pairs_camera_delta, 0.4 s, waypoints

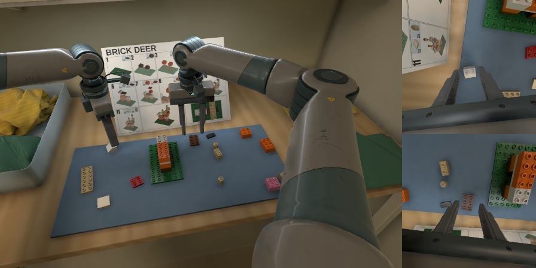R -27 -14 795, 0 75 66, -99 9 -10, 48. L -287 10 778, 1 74 67, 47 59 -66, 48. Camera 585, -1 -74 -67

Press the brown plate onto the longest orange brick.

R: position x=+3 y=+4 z=+10 rotation rx=+0.4 ry=+0.1 rz=+0.0 | L: position x=+0 y=+0 z=+0
